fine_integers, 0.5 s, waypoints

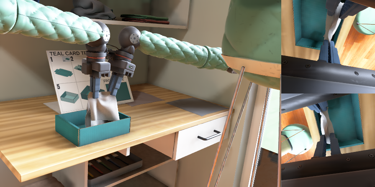R 630 -20 965, 5 33 -94, 99 -12 0, 12. L 639 55 963, 0 0 -100, -99 11 0, 3. Base. Camera -84 670 1221, 62 -74 -25, -75 -65 7
63021,-2009,96452,-21668,-19161,-3815,1177,63891,5506,96298,-20880,23434,-48,315,0,0,0

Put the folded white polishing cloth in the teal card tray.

62695,-2107,93710,-21656,-19146,-3840,569,63481,5444,93545,-20868,23433,-10,501,1,5,4
